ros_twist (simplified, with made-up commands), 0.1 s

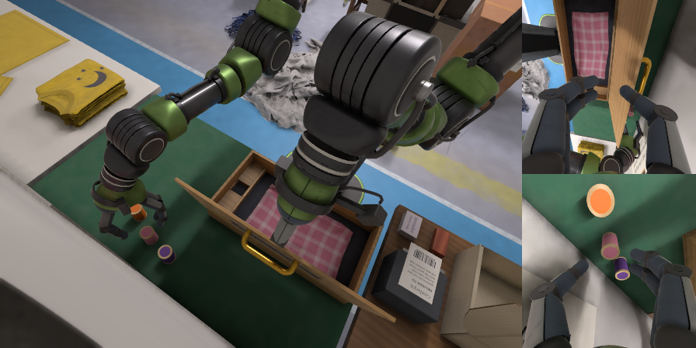R 715 -280 84, 10 19 -98, -88 47 0, 59, tips 0 -38 146, 12 37 146, -12 38 147. L 607 6 310, -14 0 -99, 99 -1 -14, 30, tips 0 24 146, 12 -23 146, -12 -23 147. Base. Camera 789 18 677, -49 -21 -84, -53 84 9

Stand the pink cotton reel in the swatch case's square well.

right_twist: {linear: {x: -0.002, y: 0.010, z: -0.078}, angular: {x: -0.03, y: 0.01, z: 0.11}}
right_gripper: {position: 0.049}
right_thumb: {thumb_x: 0.000, thumb_y: 0.000, thumb_z: 0.000}
right_index: {index_x: 0.000, index_y: 0.000, index_z: 0.000}
right_middle: {middle_x: 0.000, middle_y: 0.000, middle_z: 0.000}
left_twist: {linear: {x: 0.000, y: 0.000, z: 0.000}, angular: {x: 0.00, y: 0.00, z: 0.00}}
left_gripper: {position: 0.031}
left_thumb: {thumb_x: 0.000, thumb_y: 0.000, thumb_z: 0.000}
left_index: {index_x: 0.000, index_y: 0.000, index_z: 0.000}
left_middle: {middle_x: 0.000, middle_y: 0.000, middle_z: 0.000}
cmd_vel: {linear: {x: 0.000, y: 0.000}, angular: {z: 0.00}}
